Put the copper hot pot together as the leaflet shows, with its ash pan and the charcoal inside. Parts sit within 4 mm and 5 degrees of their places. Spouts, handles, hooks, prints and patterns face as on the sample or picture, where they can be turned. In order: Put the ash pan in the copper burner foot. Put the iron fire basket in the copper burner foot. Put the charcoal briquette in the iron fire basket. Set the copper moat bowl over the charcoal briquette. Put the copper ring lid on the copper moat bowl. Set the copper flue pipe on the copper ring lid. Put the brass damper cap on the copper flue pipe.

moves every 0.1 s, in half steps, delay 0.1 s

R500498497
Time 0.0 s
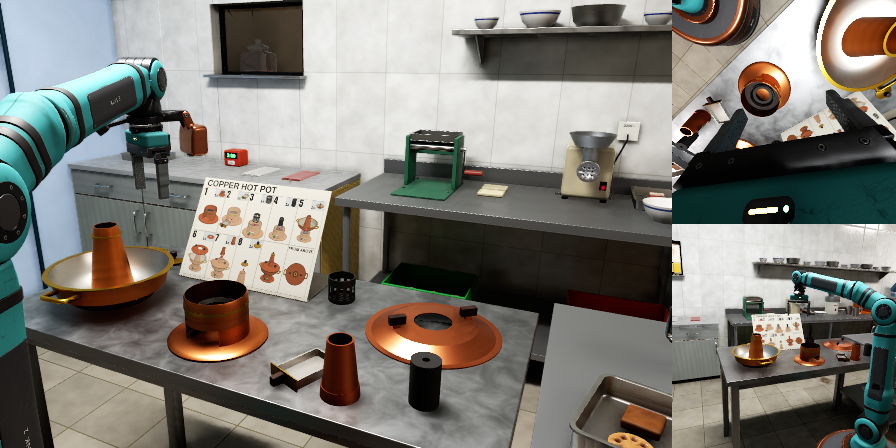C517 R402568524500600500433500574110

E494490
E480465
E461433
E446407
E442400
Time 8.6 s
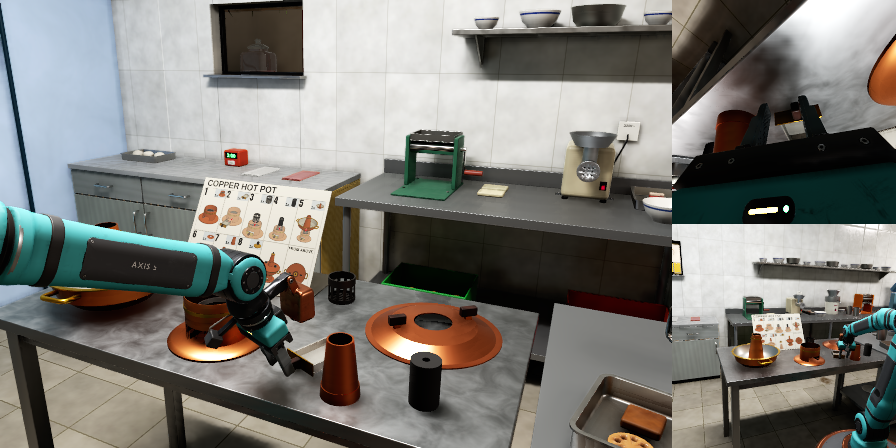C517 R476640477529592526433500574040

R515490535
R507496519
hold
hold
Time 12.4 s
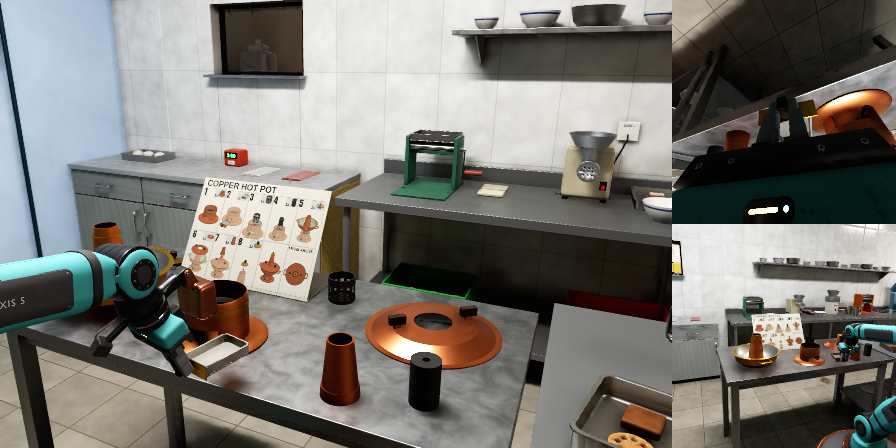C517 R433631454524592531420500561013

hold
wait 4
R500498503
hold
hold
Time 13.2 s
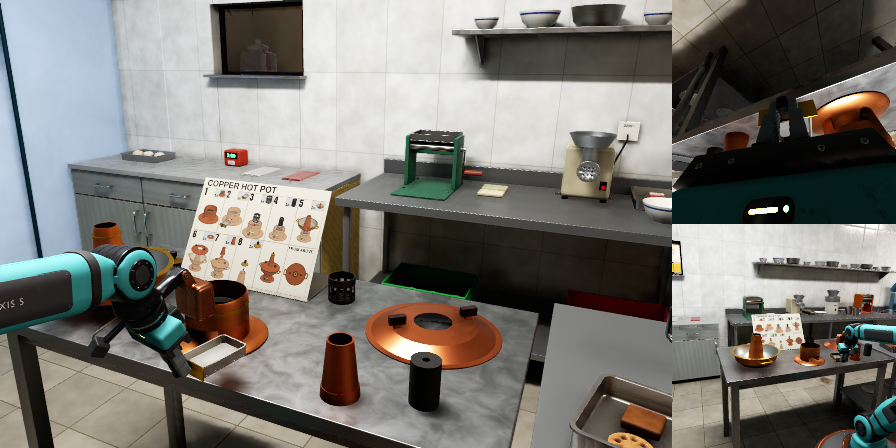C517 R433632454523592531420500561013

hold
R500500500
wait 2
R482506503502496499500
R462514506502492499500
R433526511502484499500
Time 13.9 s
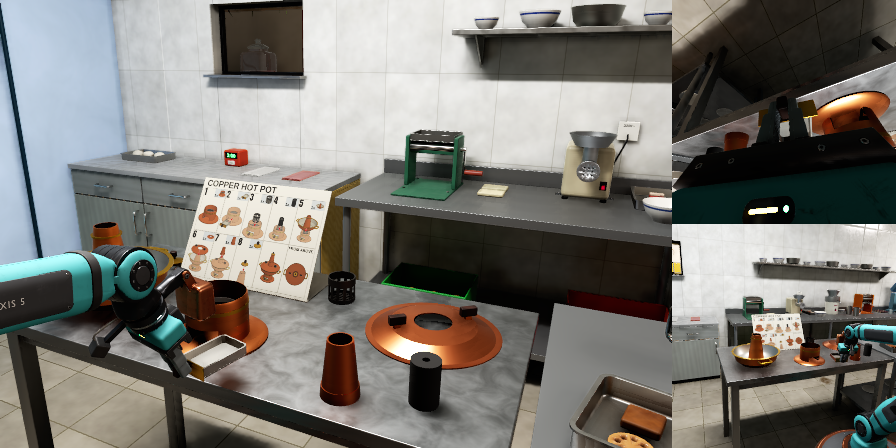C517 R432632455523592532420500560013

R415534516501478502500
R410538522501472502500
R417536531501472502500
R438532545501474502500
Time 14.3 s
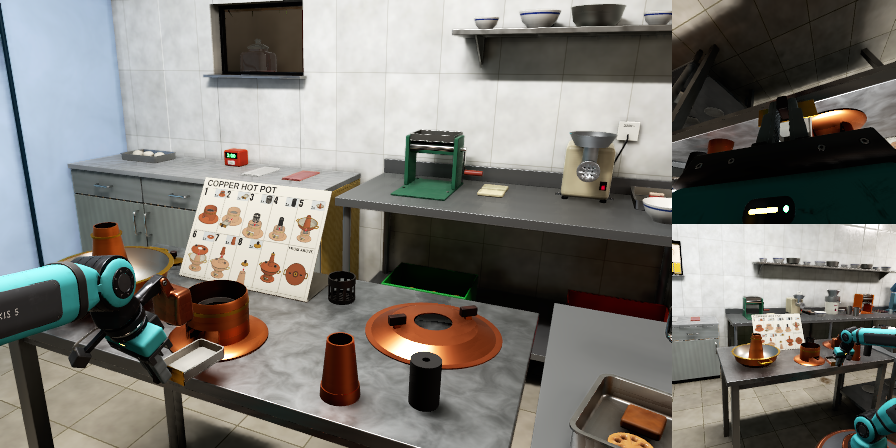C517 R420637457520592535414500550013

R460528559501478502500
R485518571501484502500
R504510573500490500500
R519502572
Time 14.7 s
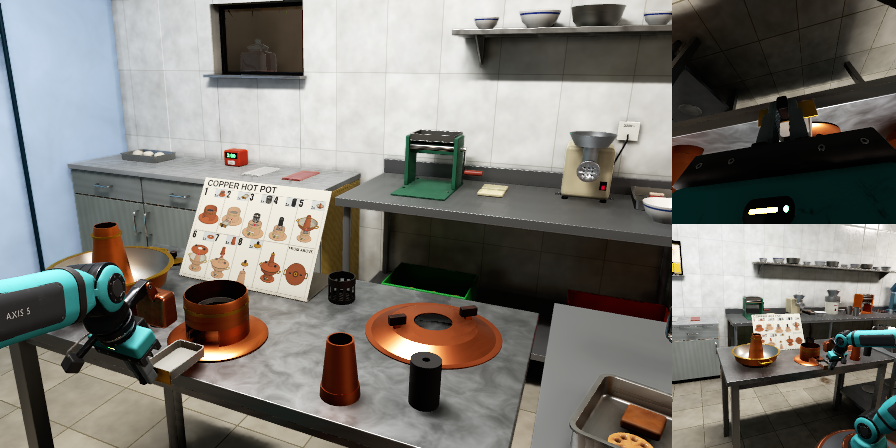C517 R413641466515592537408499540013

R526500570
R528498571
R528498571
R528500571
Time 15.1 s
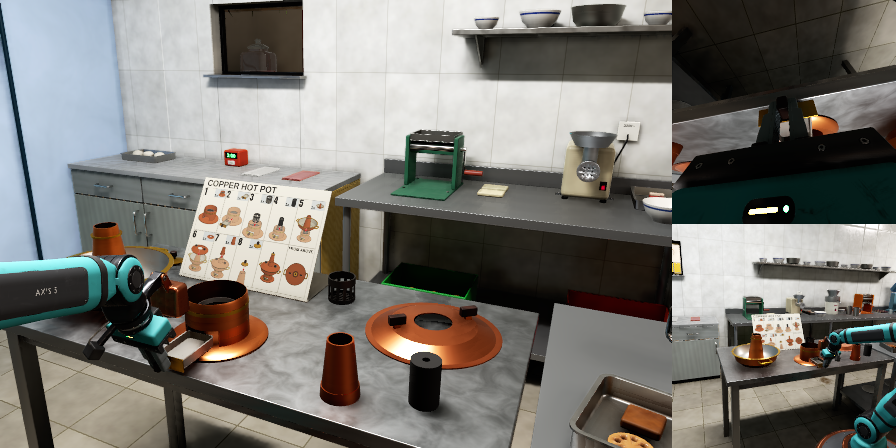C517 R417642477515592537408499539013

R527498569
R529500568
R528502566
R523506560
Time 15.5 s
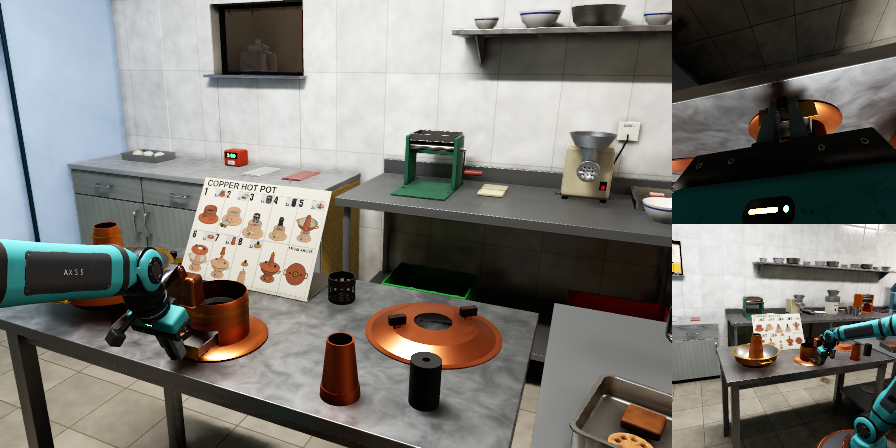C517 R422642488515592537408500539013

R520510552
R514508539
R512506528
hold
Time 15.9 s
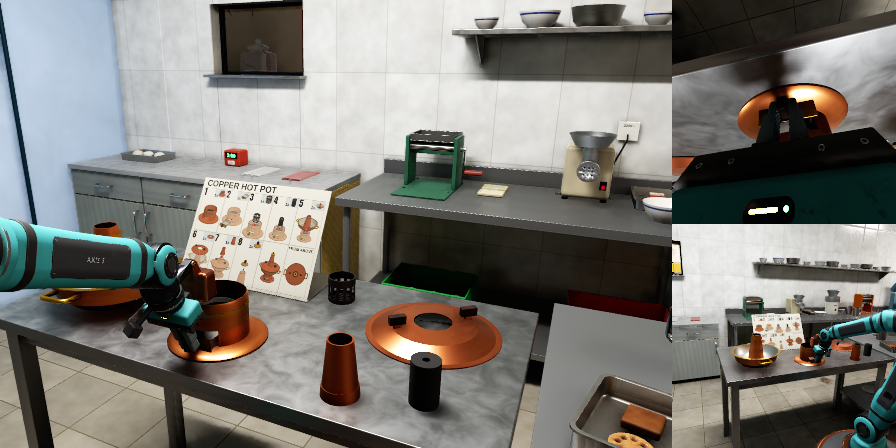C517 R425644497515592537408500539013

R503500507
hold
hold
hold
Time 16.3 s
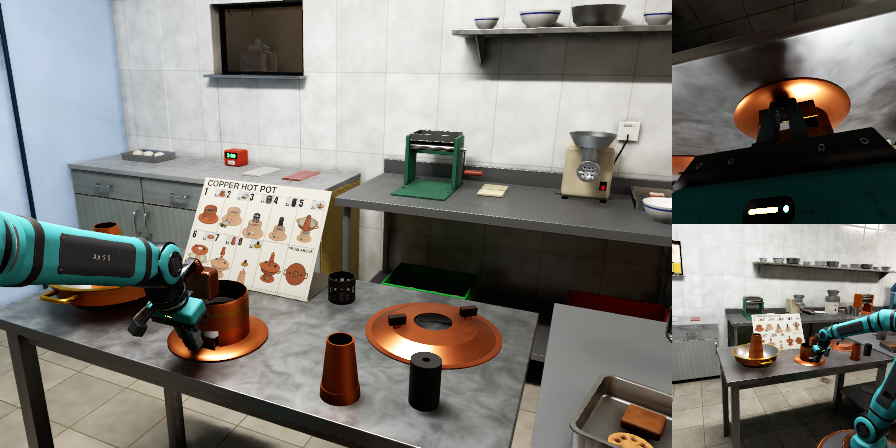C517 R426644498515592537408500539013

hold
R499498498
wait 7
R499498498500500500516
hold
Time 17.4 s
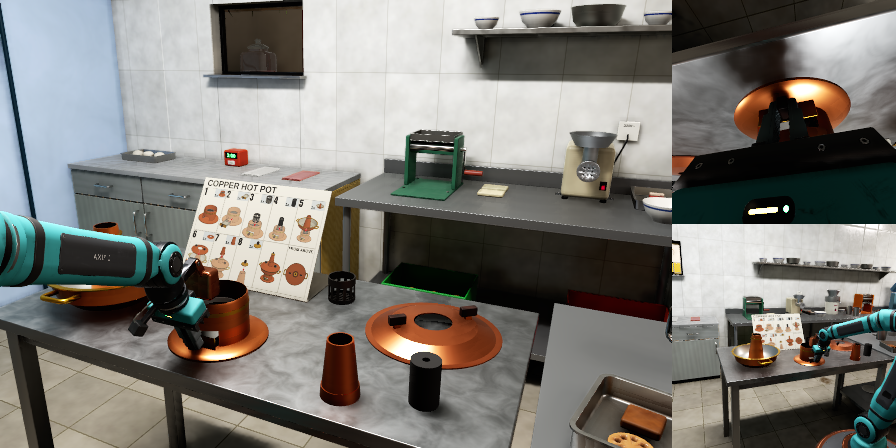C517 R426644498515592537408500539023

hold
hold
R497494499
R496480495
R494460492
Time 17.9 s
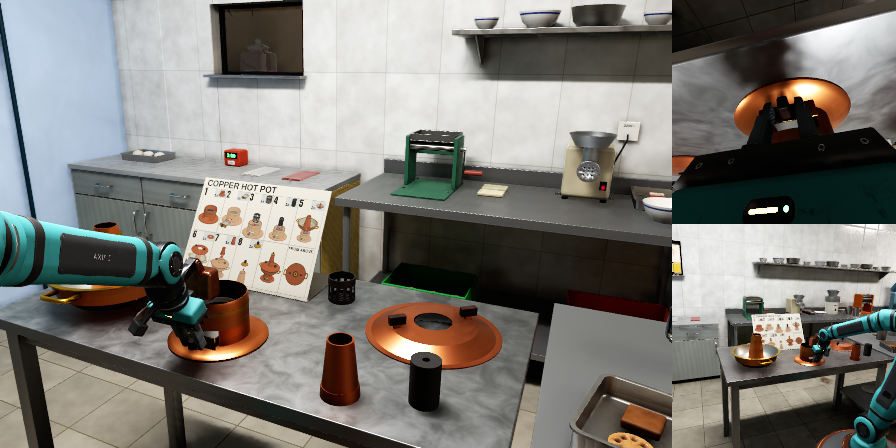C517 R426643498515592537408500539029

R496430484
R500406478500498500540
R509388475500498500540
R523382482500496500540
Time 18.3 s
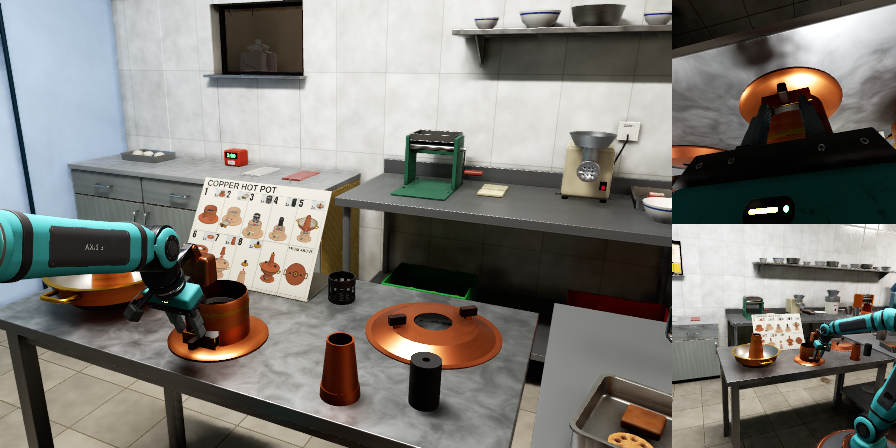C517 R426631495515592537408500538061

R544390501500496500539
R564404525
R585426552500496500500
R600444574500496500500
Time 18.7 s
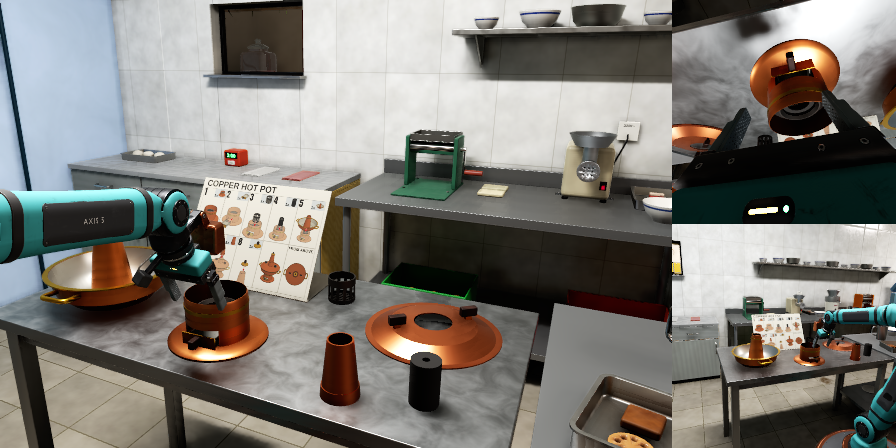C517 R434615498514592537407499536100

R610462588500496500500
R612476596500496500500
R613488601499496498500
R610496602499494498500
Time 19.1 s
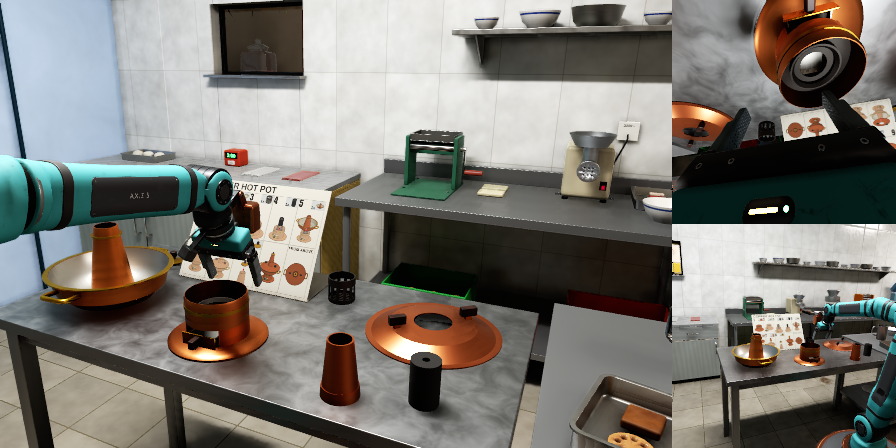C517 R452610512512592537406499534100

R610504603
R611510603502494499500
R609516602
R608518603502494499500
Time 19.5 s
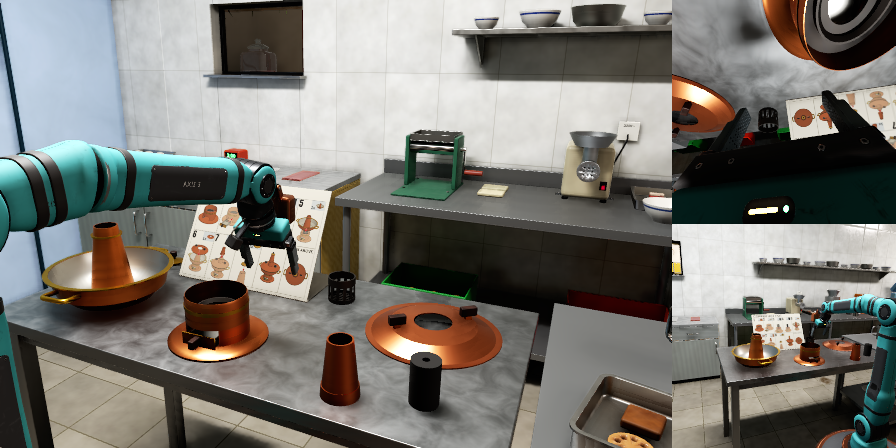C517 R469611529511592537405499531100

R606522604
R605526605
R604530604501496497500
R601534603502496499500
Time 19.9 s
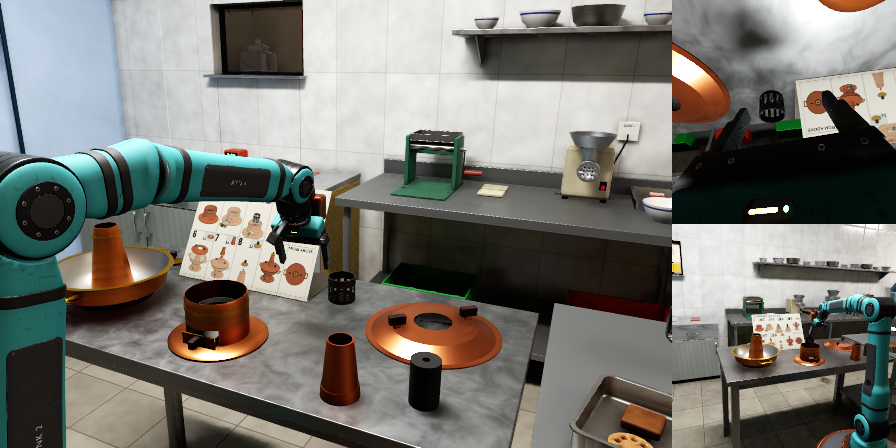C517 R486616546511592538404499529100

R594538597
R584542588500498500500
R564542569
R543538550
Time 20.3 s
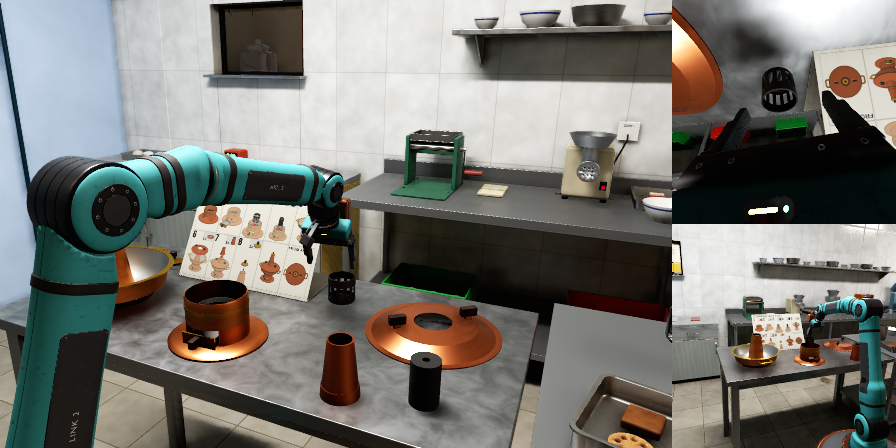C517 R500622561510592537404499527100

R523524529
hold
hold
R501498498
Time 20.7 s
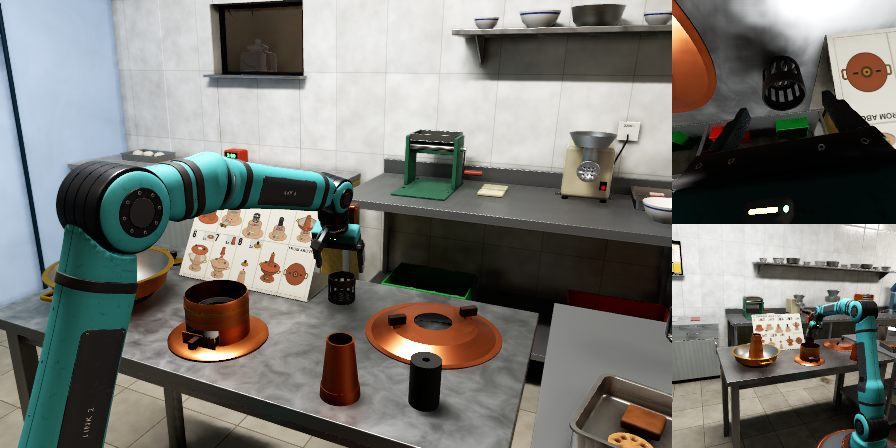C517 R503626565510592538404499527100

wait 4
R500496494
hold
hold
hold
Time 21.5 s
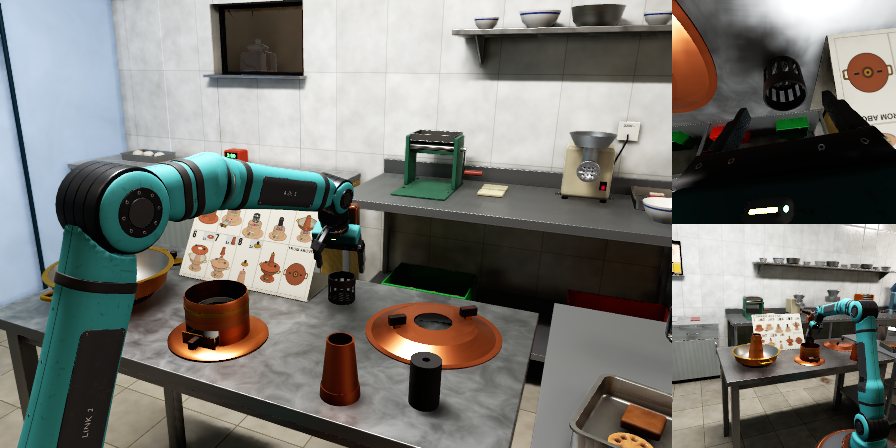C517 R503626564510592538404499527100

R499496498
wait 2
R501506502
R500522508501498498500
R503544518
R505562526
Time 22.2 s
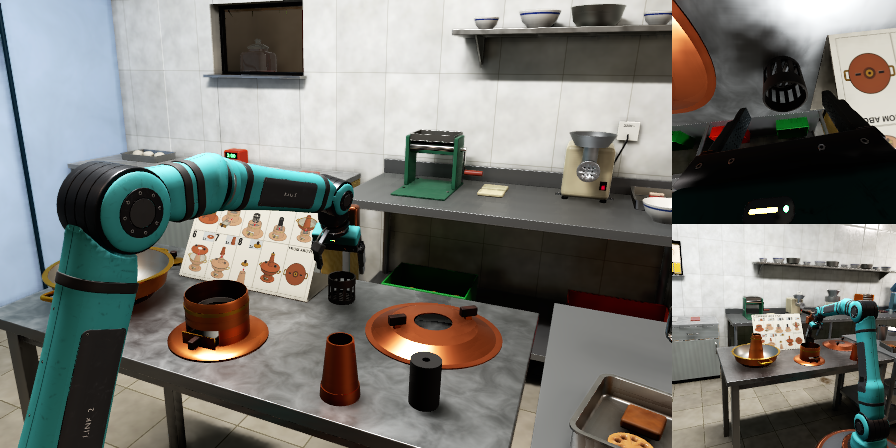C517 R503629565511592538404500527100

R506566528
R505562526
R503544518
hold
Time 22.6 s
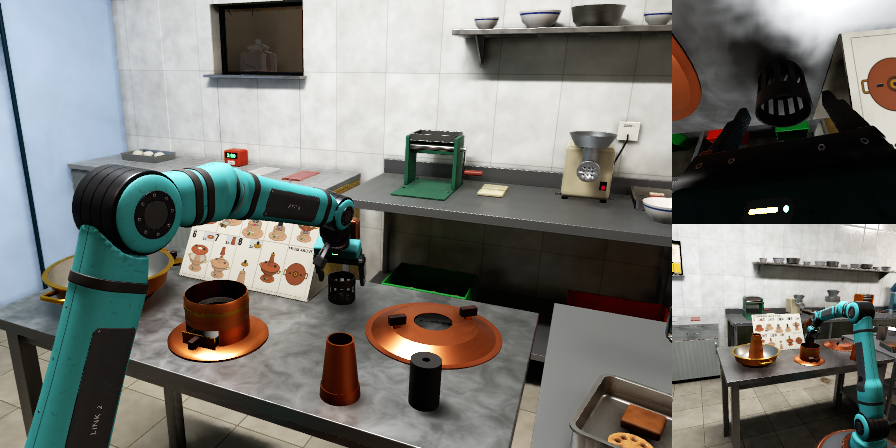C517 R504639570511592538404500527100

R501508502
hold
R501496498500500500460
R501496498500500500460
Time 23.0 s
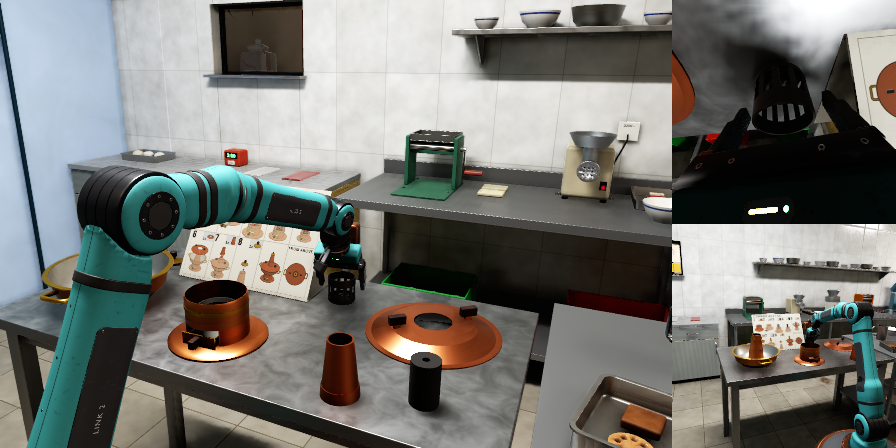C517 R504640570511592538404500526094

R499496498500500500460
R499498498502500499460
R499498496502500499490
R499498498500500500490
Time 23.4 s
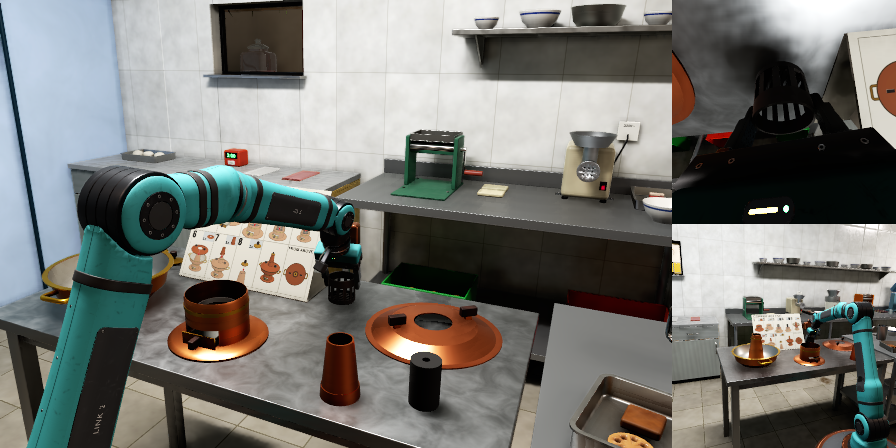C517 R504640570511592538404500526071

R499498498500500500490
R499498498
hold
hold
hold
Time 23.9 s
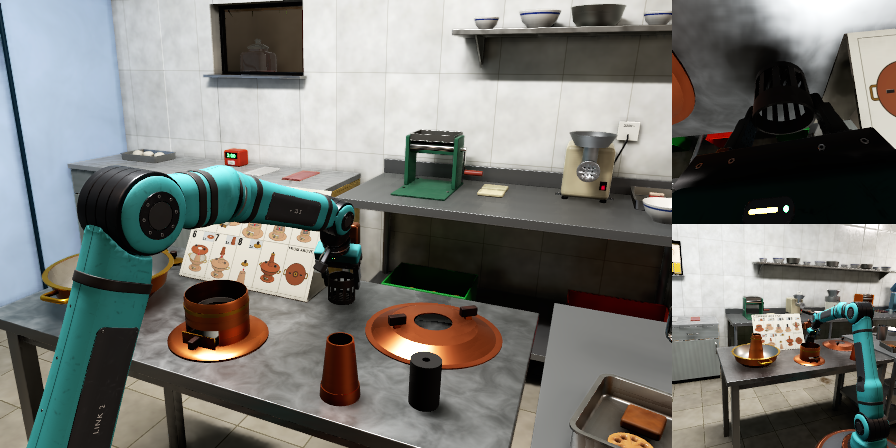C517 R504640570511592538404500526071

hold
R501478498500502500500
R503460495500504500500
R507436481500508500500
R514422463502514499500
R524414433502522499500
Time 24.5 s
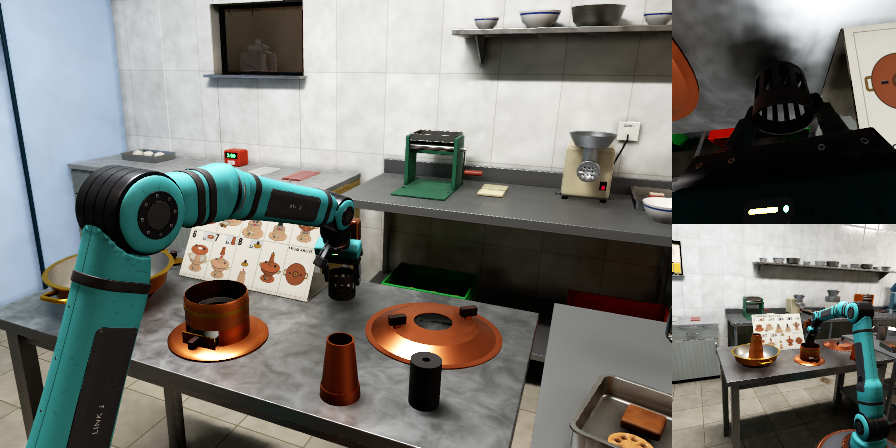C517 R505635569512592538404500529071

R530412409502528499500
R517412390500534500500
R494414386500538500500
R458414396498544501500
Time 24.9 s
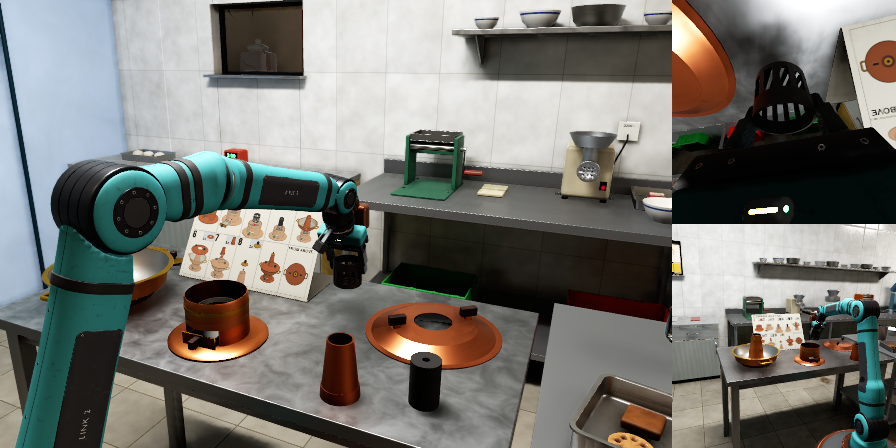C517 R508621556517592536410500543071

R428416407498546501500
R402422421498550501500
R388430431500550500500
R378436441500552500500
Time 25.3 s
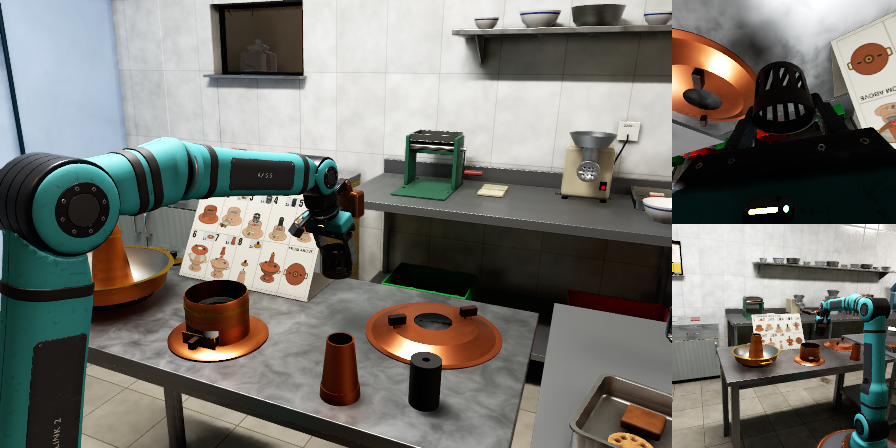C517 R497609541525592531424500564071

R372442446500550500500
R367450450500550500500
R363458451500550500500
R360470451499550502500
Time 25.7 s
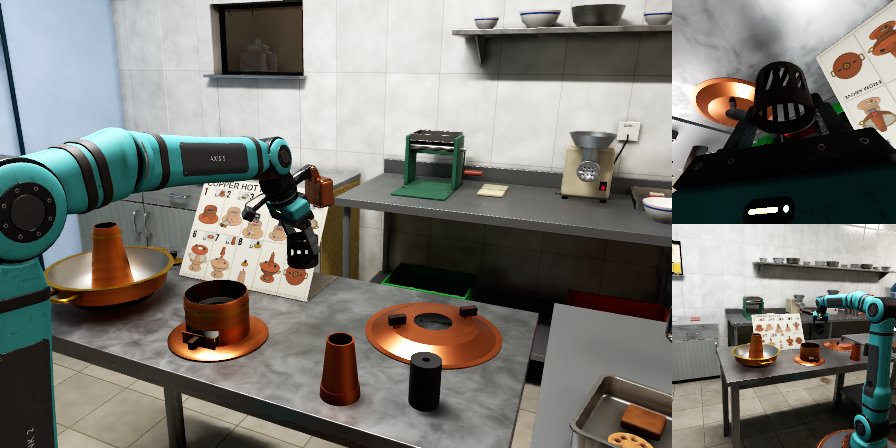C517 R478600533533592523444500583071

R357480449499548502500
R357496449499544502500
R359512448499540502500
R371530452499534502500
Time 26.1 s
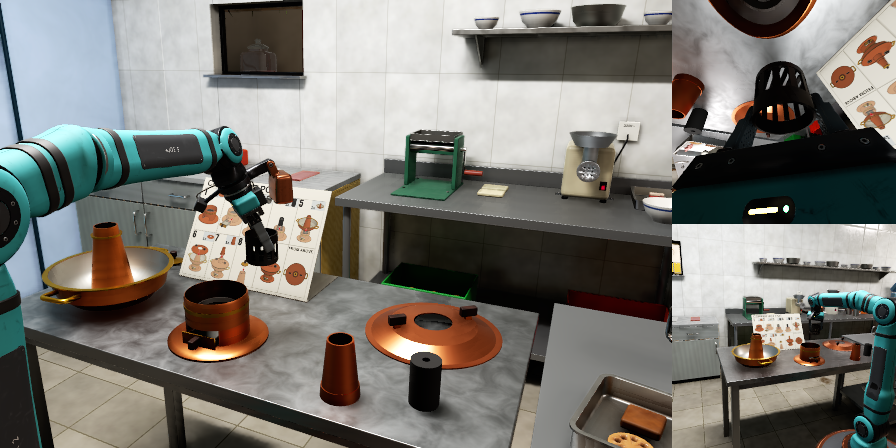C517 R455598525538592513467500595071

R388544456499528502500
R415552468499520502500
R446550478
R470536486500506502500
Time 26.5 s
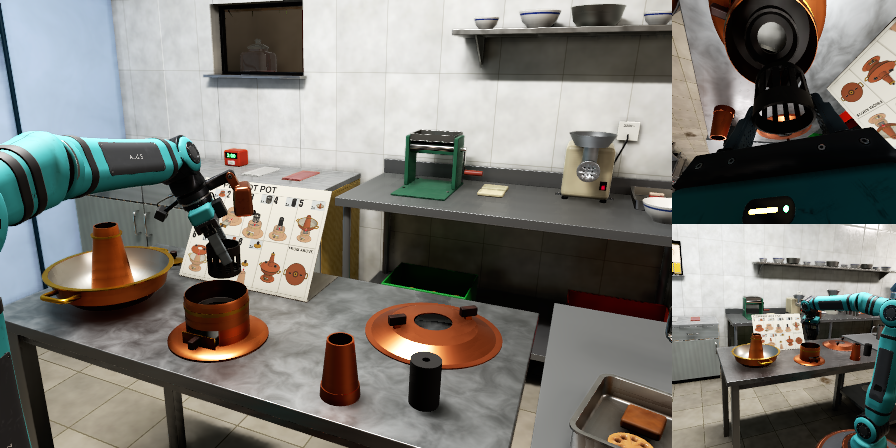C517 R438604519539592507482500598071

hold
hold
hold
hold
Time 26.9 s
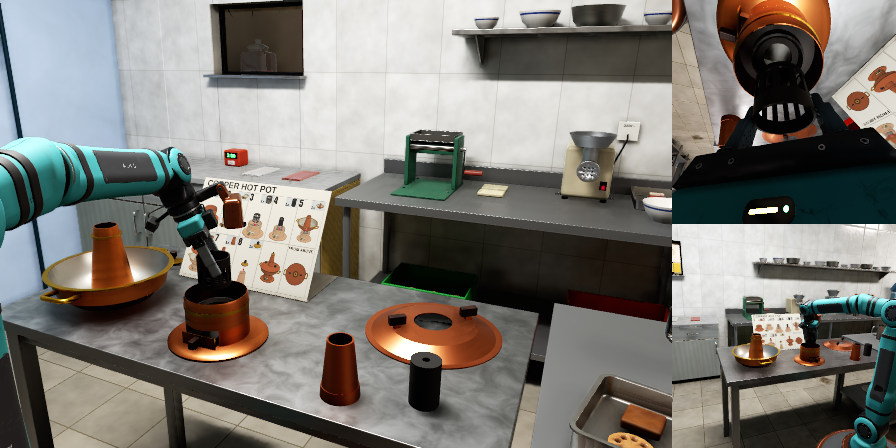C517 R436608518539592506484500599071

R500516498
R502536498
R502560498498500498500
R500572498
R500568500
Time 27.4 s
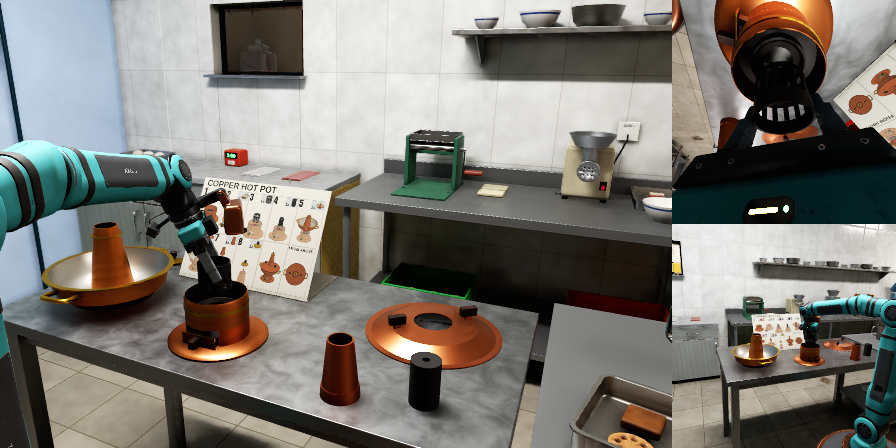C517 R436614518539592506484500599071

R498558498
R500542498
R498530498
R500516498
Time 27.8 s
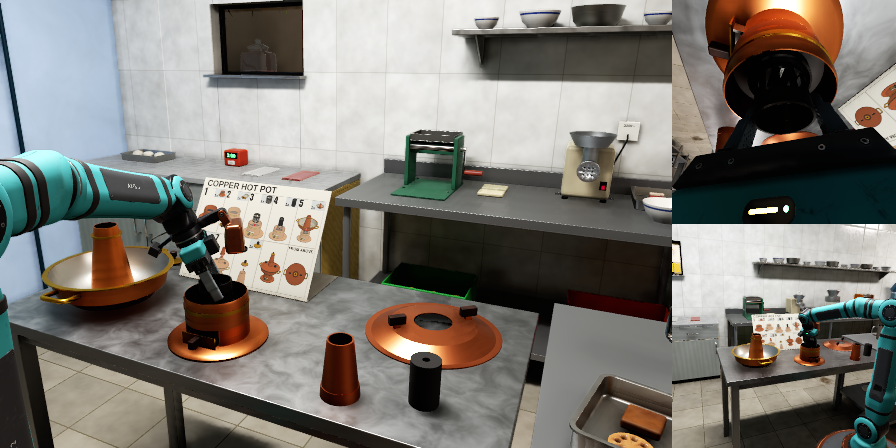C517 R436624518540592506484501599071

hold
hold
hold
R500500498500500500516
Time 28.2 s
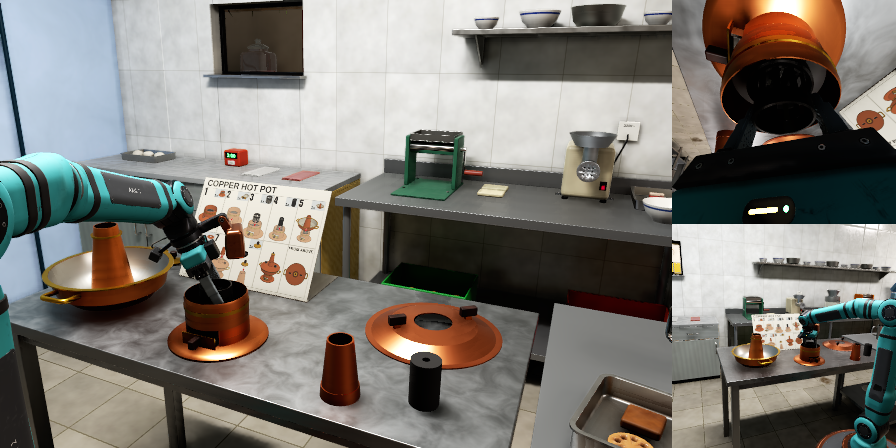C517 R436625519539592506484500599071

hold
hold
hold
R499488496
R495472495
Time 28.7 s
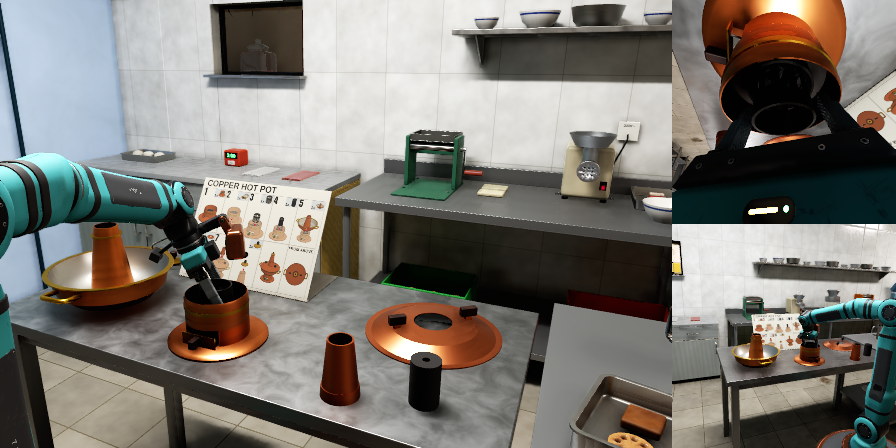C517 R436626519539592506484501599087

R491450494
R487428494
R496416487
R514412476500498500500
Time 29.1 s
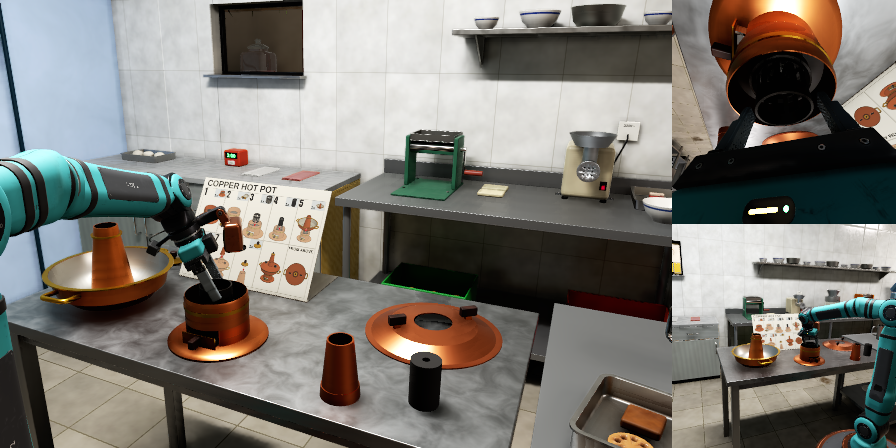C517 R435618518539592506484501599087

R541418458500496500497
R571428441500494502500
R595442429500492502500
R610458420500492502500
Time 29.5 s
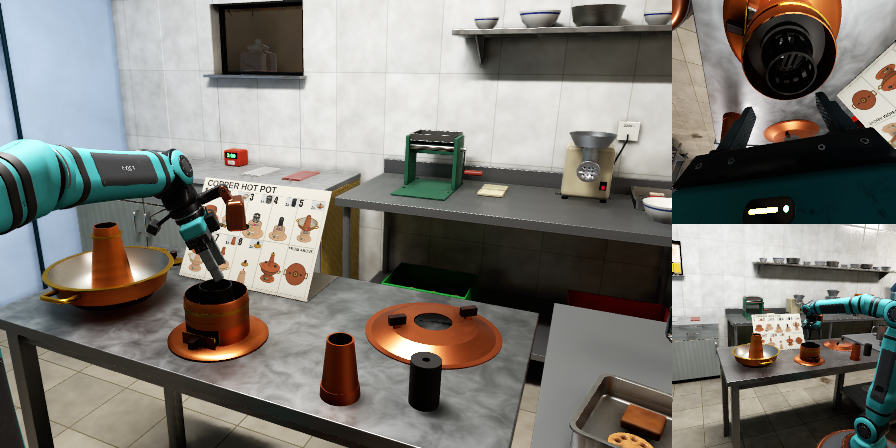C517 R441606512539592507482501598084

R620476417500490500500
R621490417500490500500
R624500419500490500500
R626506421500490500500
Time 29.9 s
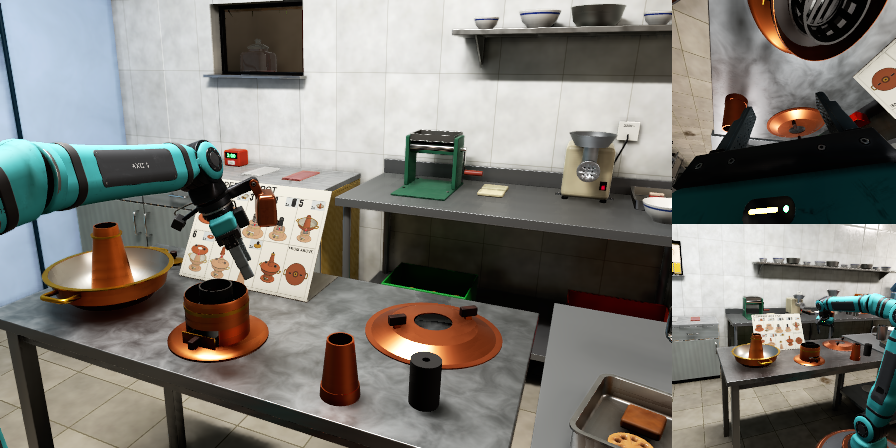C517 R460602500537593509476500597084

R627510421500488500500
R626514422500488500500
R626514421500488500500
R626516423500488500500
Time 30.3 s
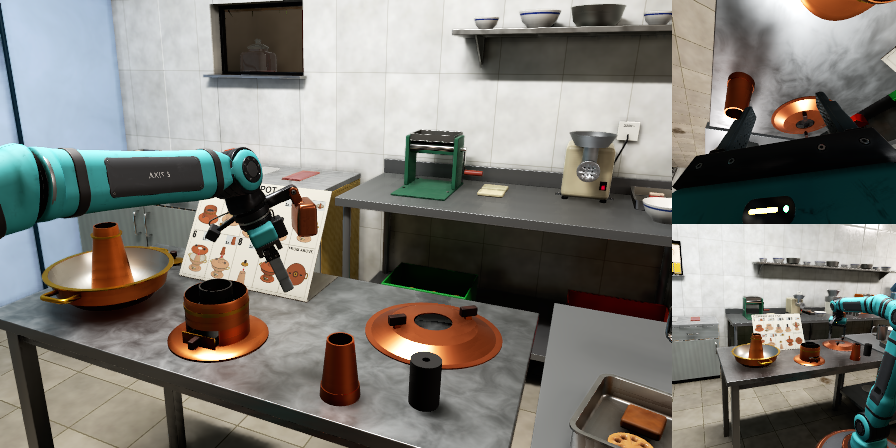C517 R480604488535593511470500595084

R626516423500488500500
R626518422500488500500
R628520423500488500500
R627522424500490500500
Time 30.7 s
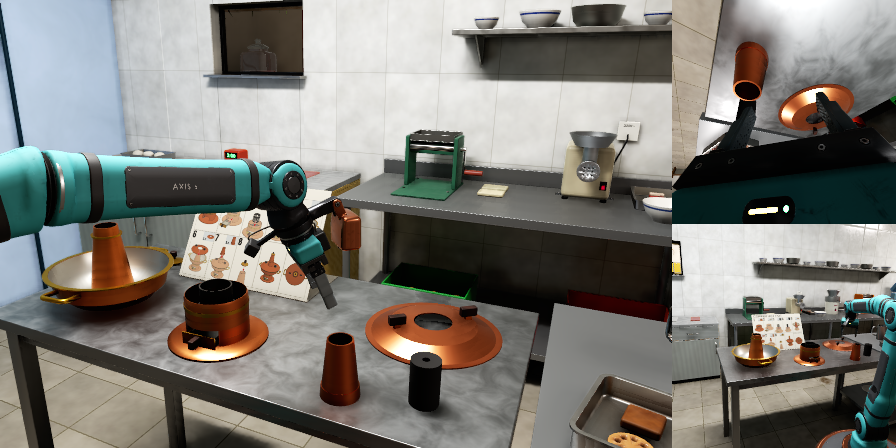C517 R500607476534593514464499593084

R627524426498490499500
R628528428498490499500
R623532431498492499500
R616536436500494500500
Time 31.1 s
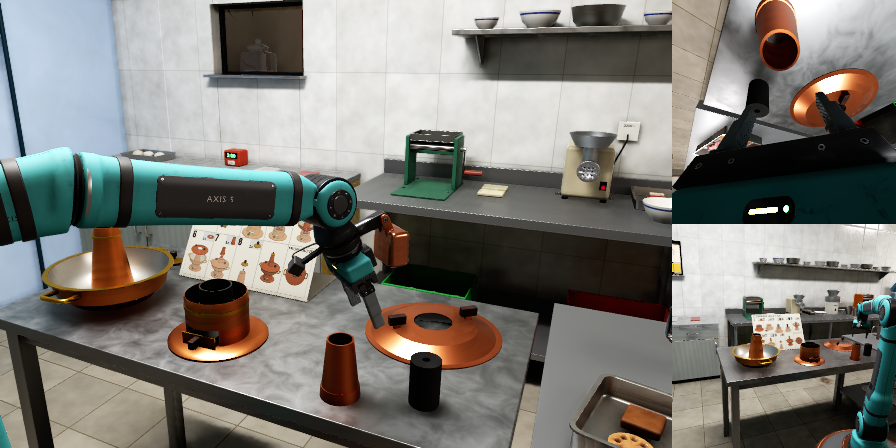C517 R520611464532593515458499591084

R599538449500496500500
R574540464
R548534479
R525520490
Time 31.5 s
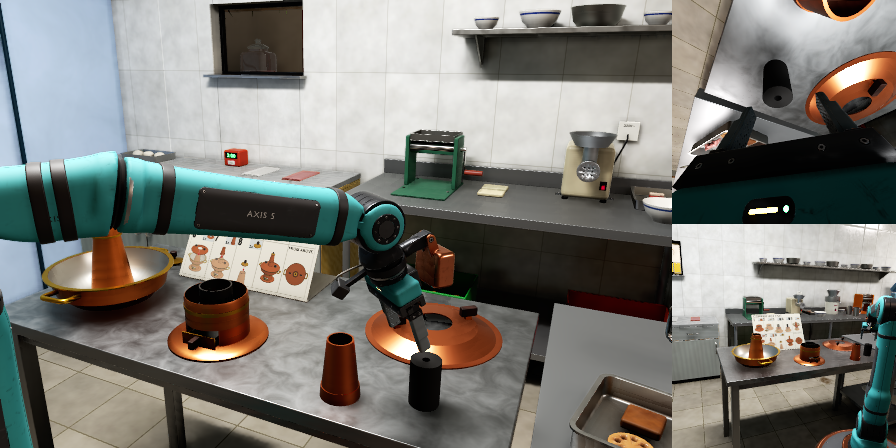C517 R535617457531594516456499590084

R509508495
hold
hold
hold
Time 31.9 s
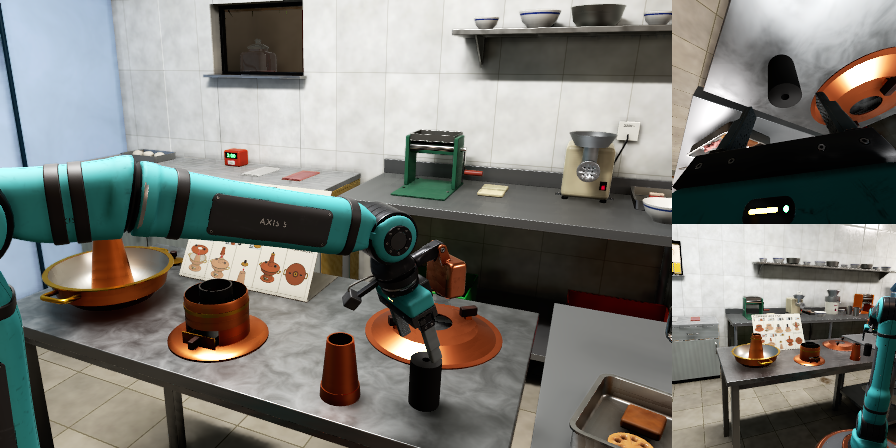C517 R537619456532594516456499590084

hold
hold
R496498503
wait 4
R504510502
R509526504498500499500
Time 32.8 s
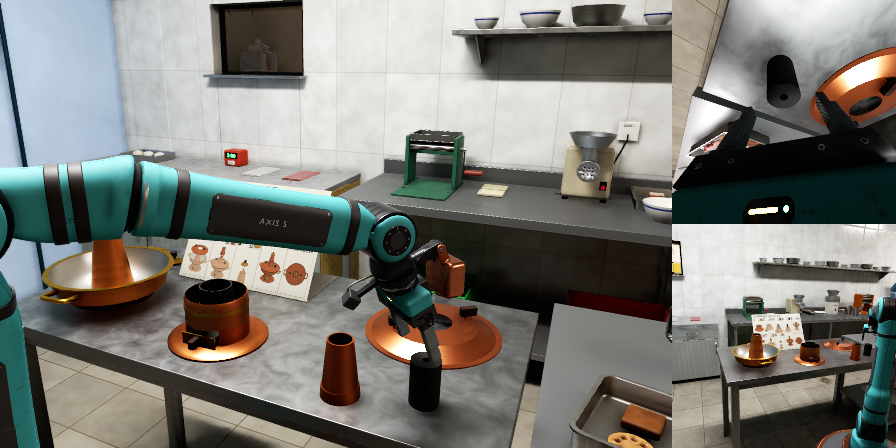C517 R537619456532594516456499590084

R515546505
R519556507
R519556507
R516548508
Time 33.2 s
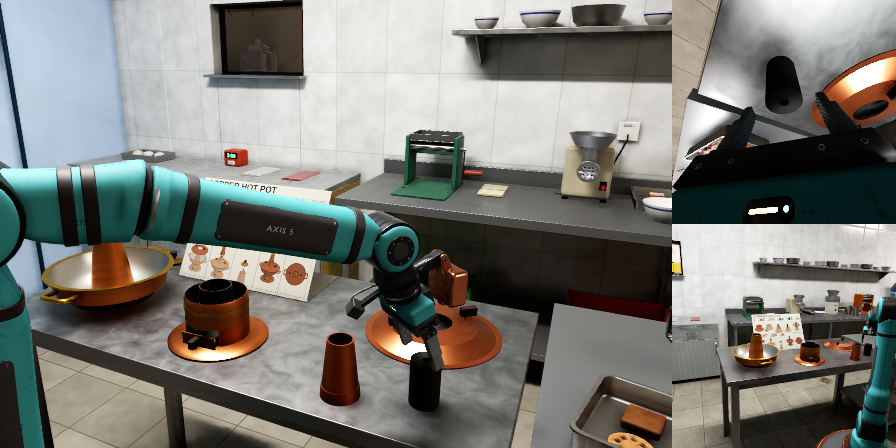C517 R540626457532594515456500590084

R509532504
hold
hold
hold
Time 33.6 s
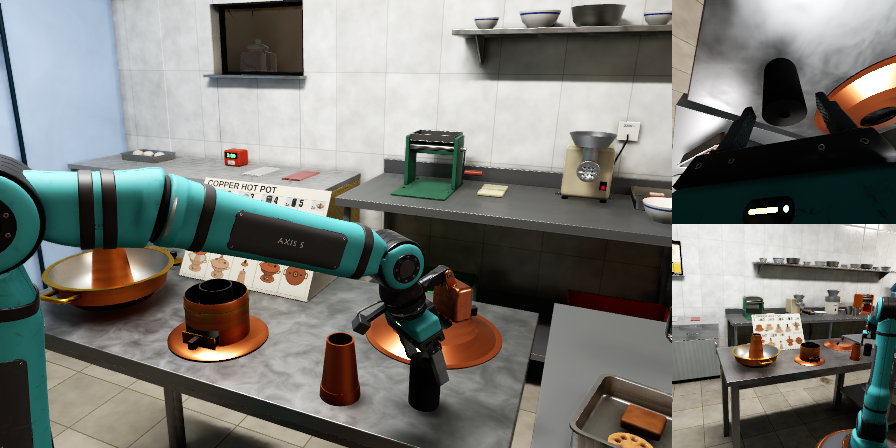C517 R542632458532594515456500590084

R499498502500500500460
R499498502500500500460
R499498502500500500460
R498498499500500500460
